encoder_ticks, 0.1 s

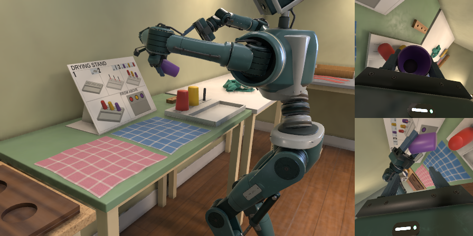R joints 114 46 -88 120 -91 49 127, 450 -21 346, 49 64 -59, -44 -41 -80, 76. L joints 101 30 -98 78 -50 56 52, 555 19 227, 7 -69 -72, 22 -70 68, 66. Torso joints 354. Base. Camera -258 1165 436, 51 -80 -31, -84 -54 3
3342,2570,1043,3416,1011,2608,3494,76,3194,2394,932,2940,1475,2684,2641,66,354,0,0,2048

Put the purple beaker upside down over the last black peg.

3342,2570,1043,3416,1010,2608,3495,76,3189,2451,948,2963,1555,2717,2713,56,354,0,0,2048
